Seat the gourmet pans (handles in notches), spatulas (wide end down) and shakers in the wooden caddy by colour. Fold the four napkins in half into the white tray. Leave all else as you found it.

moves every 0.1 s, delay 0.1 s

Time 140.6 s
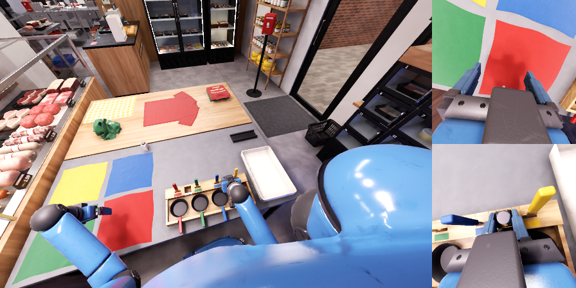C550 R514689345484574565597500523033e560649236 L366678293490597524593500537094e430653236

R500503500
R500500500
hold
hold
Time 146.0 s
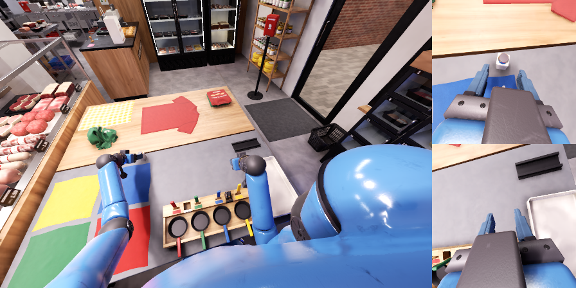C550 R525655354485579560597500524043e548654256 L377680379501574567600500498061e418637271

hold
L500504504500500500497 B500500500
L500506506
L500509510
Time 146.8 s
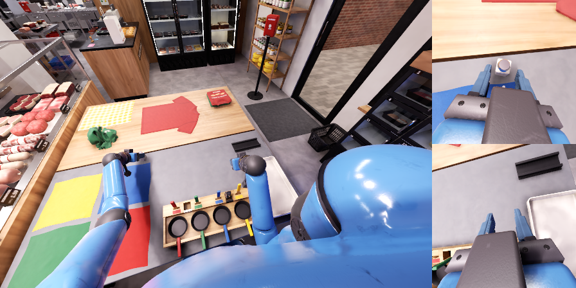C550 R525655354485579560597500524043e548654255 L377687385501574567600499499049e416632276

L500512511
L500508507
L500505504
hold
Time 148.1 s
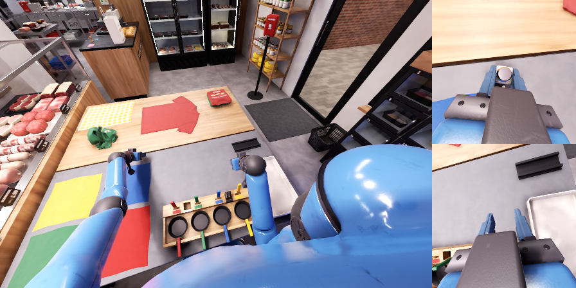C550 R525655354485579560597500524043e548654255 L377692390500575567600500499033e413624284

hold
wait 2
L500492497
L501483493
L502472487
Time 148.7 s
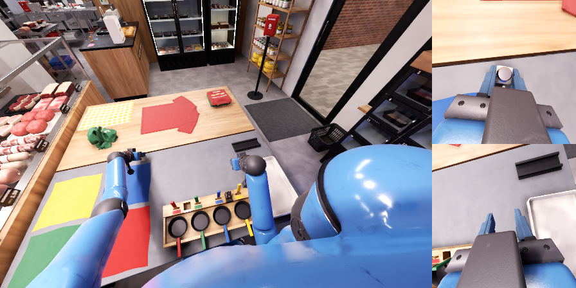C550 R525655354485579560597500524043e548654255 L377690389500575566600500499033e414626283

L506466482
L517469480501499500500
L528476481501498500500
L536482483500497499500
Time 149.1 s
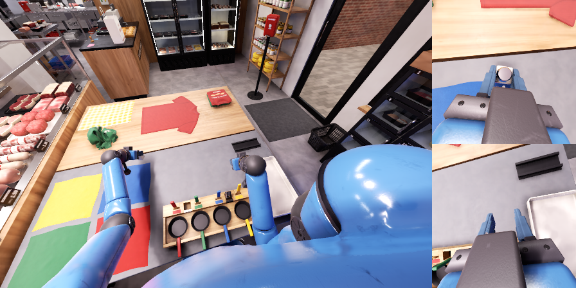C550 R525655354485579560597500524043e548654255 L382677382499574567600500500033e419636273

L539485484500497499500
L540486483500497500500
L541486482500497500500
L541486482500497500500
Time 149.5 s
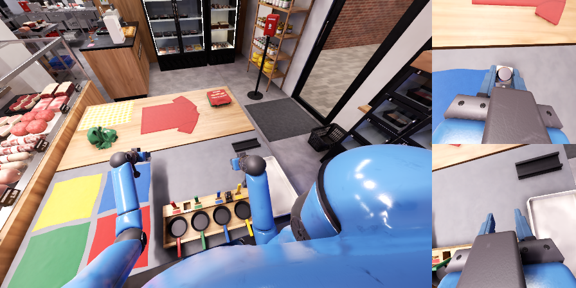C550 R525655354485579560597500524043e548654255 L399671374496574567600500505033e429644264

L540486483500497500500
L540485483501497499500
L540486483501498499500
L540487482500498500500
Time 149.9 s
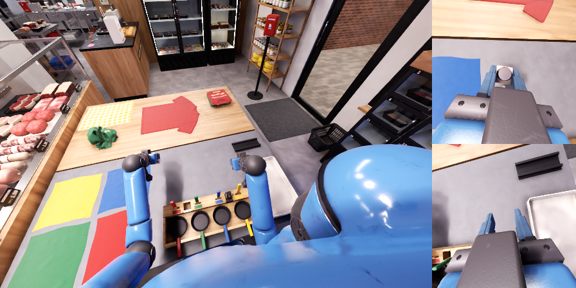C550 R525655354485579560597500524043e548654255 L418664365493574567599500511033e439650253

L539488480500497500500
L537492477500496500500
L535496473500497500500
L534498471500497500500
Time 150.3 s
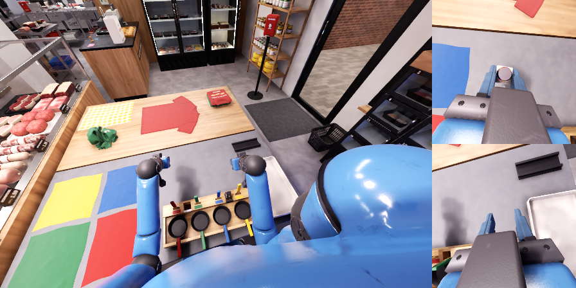C550 R525655354485579560597500524043e548654255 L433660357490574566599500515033e443652248

L534499470500496500500
L533500469499496500500
L533500469499497499500
L530501468500497499500
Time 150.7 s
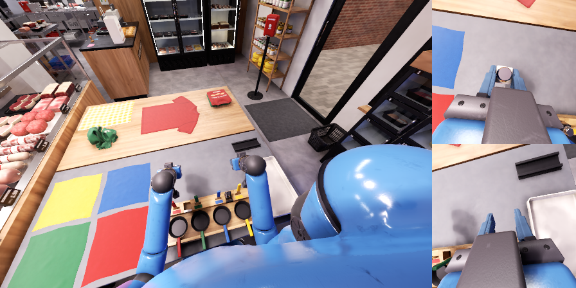C550 R525655354485579560597500524043e548654255 L448660343486574565598500521033e447654236

L526501465500498500500
L520502461
L514503458
L511505458
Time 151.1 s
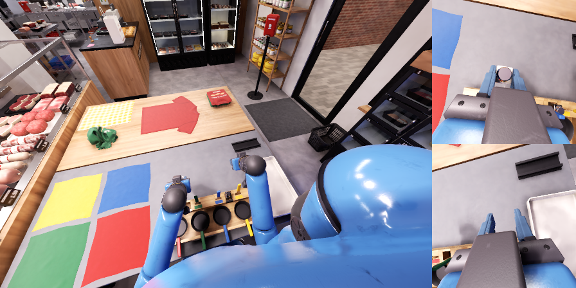C550 R525655354485579560597500524043e548654255 L458660327484574565597500523033e445655224

L510507460
L507516469
L504526481
L502533491
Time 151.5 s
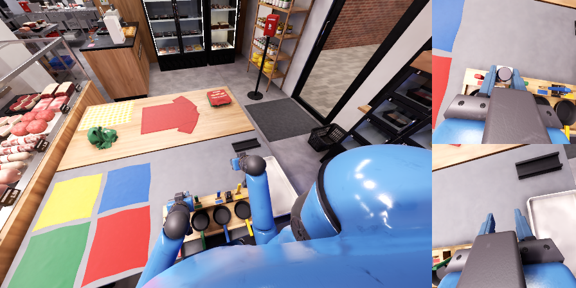C550 R525655354485579560597500524043e548654255 L462666312484574565597500523033e438653210

L501533497
L501525499
L501516500
L500507500
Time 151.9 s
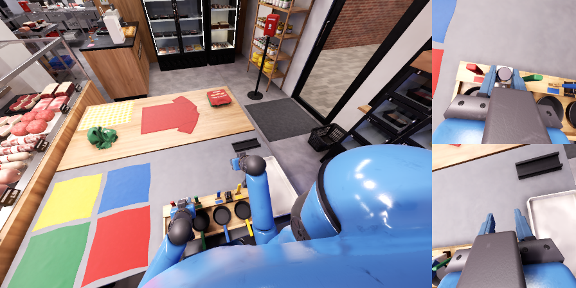C550 R525655354485579560597500524043e548654255 L462679310484574565597500523033e434652204

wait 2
L500500500
hold
L500502500
L500503501
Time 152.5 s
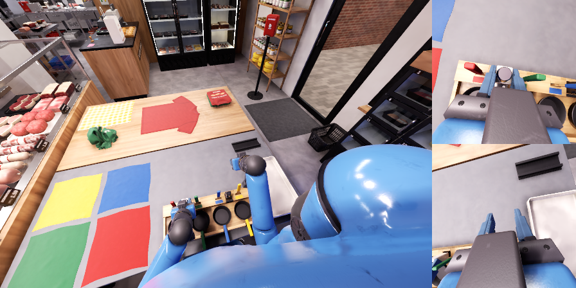C550 R525655354485579560597500524043e548654255 L462679310484574565597500523033e434652203

L500504501
L500505500
L500505499
L500505499
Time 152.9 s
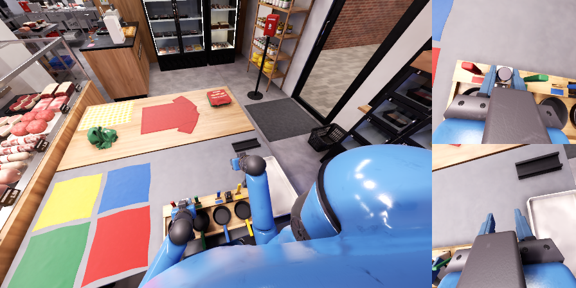C550 R525655354485579560597500524043e548654255 L462681311484574565597500523033e434651203

L500505500
L500505500
L500504500
L500504500
